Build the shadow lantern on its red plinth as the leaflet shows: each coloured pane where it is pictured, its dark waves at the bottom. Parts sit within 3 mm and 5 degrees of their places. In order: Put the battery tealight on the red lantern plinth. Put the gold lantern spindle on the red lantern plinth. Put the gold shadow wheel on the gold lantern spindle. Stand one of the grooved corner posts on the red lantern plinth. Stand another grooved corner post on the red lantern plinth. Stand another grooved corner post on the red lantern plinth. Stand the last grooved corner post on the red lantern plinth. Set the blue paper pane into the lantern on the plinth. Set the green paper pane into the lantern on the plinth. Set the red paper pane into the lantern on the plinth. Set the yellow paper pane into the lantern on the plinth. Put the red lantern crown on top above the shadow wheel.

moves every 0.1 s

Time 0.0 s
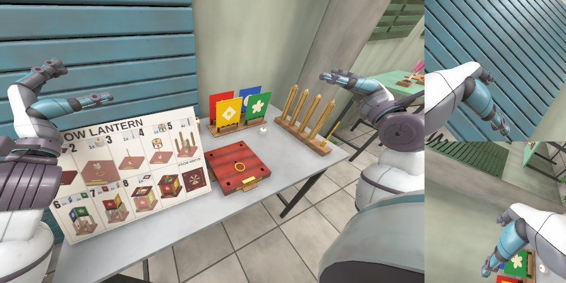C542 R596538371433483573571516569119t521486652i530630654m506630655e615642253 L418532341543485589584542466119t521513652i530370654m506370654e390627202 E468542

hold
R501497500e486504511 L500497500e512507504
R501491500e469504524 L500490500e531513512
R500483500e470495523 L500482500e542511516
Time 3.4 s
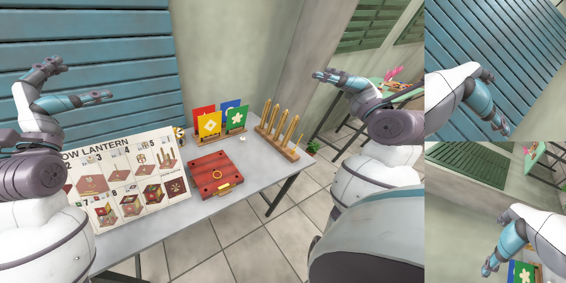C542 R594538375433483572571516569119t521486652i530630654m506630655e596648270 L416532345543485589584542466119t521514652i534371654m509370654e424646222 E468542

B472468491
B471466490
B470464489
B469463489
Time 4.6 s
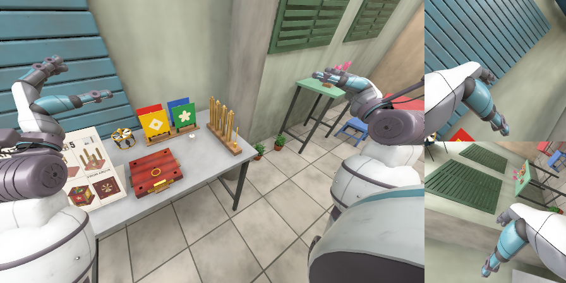C542 R593538375433483572570516569119t521486652i530630654m506630655e596648270 L415532345543485589584542467119t521514652i534371654m509370654e424646222 E468542

B488486496
B492491497
B496496499
hold
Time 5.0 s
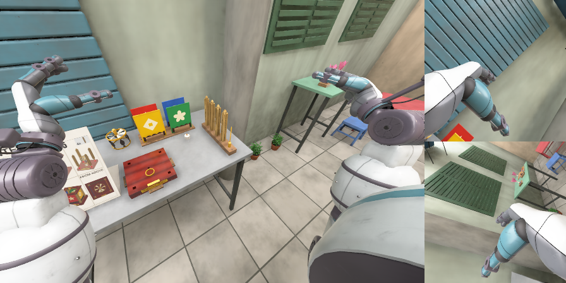C542 R594538375433483572570516569119t521486652i530630654m506630655e597648270 L415532345543485589584542467119t521514652i534371654m509370654e425646223 E468542

hold
hold
hold
hold
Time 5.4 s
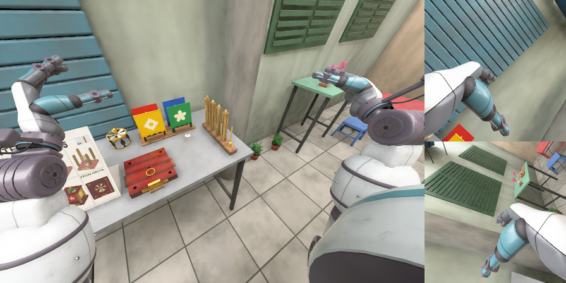C542 R594538375433483572571516569119t521486652i530630654m506630655e598648270 L415532345543485589584542466119t521514652i534371654m509370654e426646222 E468542

hold
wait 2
E512495
E539484
E572470
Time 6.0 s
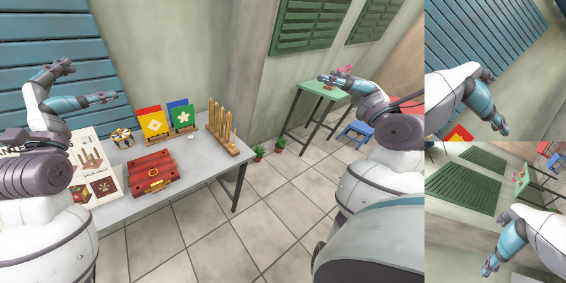C541 R597538373435483574572516567119t521486652i530630654m506630655e599649267 L418532347545485588584542464119t521514652i534371654m509370654e426646224 E469542

E596459
E603456
E588463
E557476
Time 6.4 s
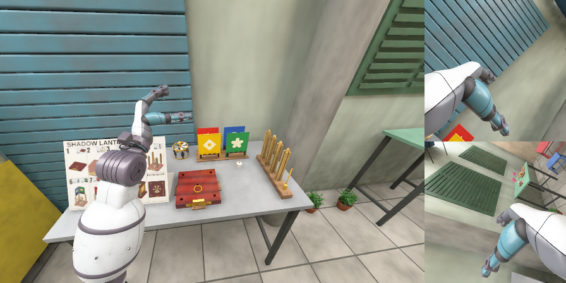C531 R649542318472483595594516530119t521486652i530630654m506630655e606653221 L476536370578485561561542432119t521514652i534371654m509370654e431650255 E494531

hold
hold
hold
hold
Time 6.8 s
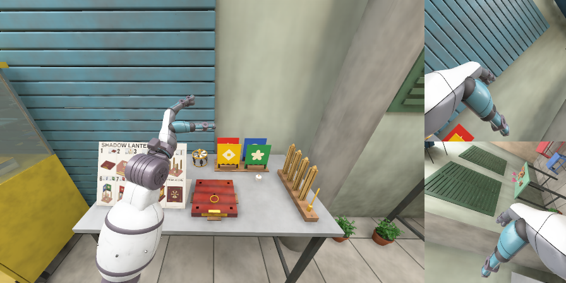C528 R657543303482483597596516521119t521486652i530630654m506630655e605653211 L490537372583485553554542427119t521514652i534371654m509370654e434651262 E500529

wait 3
L502500500
L505500501500501501500
L510499503500502503500
L516499504500503504500e500495510
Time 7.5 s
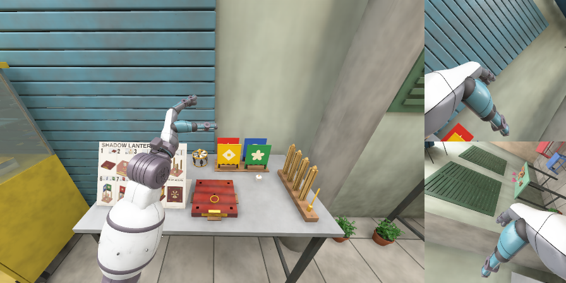C528 R657543303482483597596516521119t521486652i530630654m506630655e605653211 L493537372585487552552543426119t521514652i534371654m509370654e433650264 E500529

L521499504500503505500e504494512
L527499505501504506500e502492515
L533499505501505508500e500489519
L537500505501506510500e500487522
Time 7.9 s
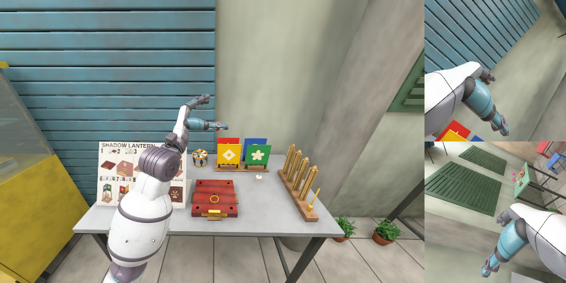C528 R657543303482483597596516521119t521486652i530630654m506630655e605653211 L504537374588495547543548424119t521514652i534371654m509370654e434647270 E500529

L540500505501507511500e500485524
L544501504501508513500e499482526
L548502503502508514500e499480528
L550504501503509515500e499478529
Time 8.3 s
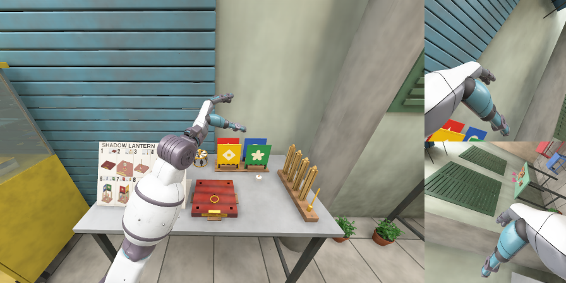C528 R657543303482483597596516521119t521486652i530630654m506630655e605654211 L521538376592508538528555421119t521514652i534371654m509370654e435640281 E500529

L552507500503509517500e499476530
L552509499504509518500e499472531
L551511497505510520500e499470531
L549513496506510521500e499468532
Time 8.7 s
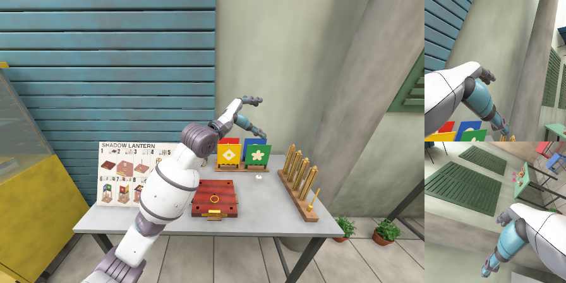C528 R657543303482483597596516521119t521486652i530630654m506630655e605654211 L546543375591534526498564423119t521514652i534371654m509370654e435628294 E500529

L547516496506510521500e499466531
L544520496506510521500e499464530
L539521496507510522500e500462529
L534523497507510523500
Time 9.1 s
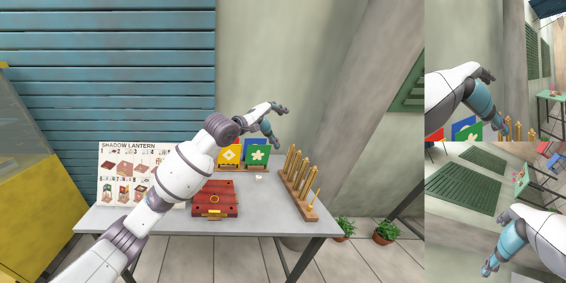C528 R657543303482483597596516521119t521486652i530630654m506630655e605654211 L563551374581556518471565430119t521514652i534371654m509370654e435613307 E500529

L528524499508510523500
L523525501508510523500
L517525503507509522500e499458522
L511524505507509521500e498457520
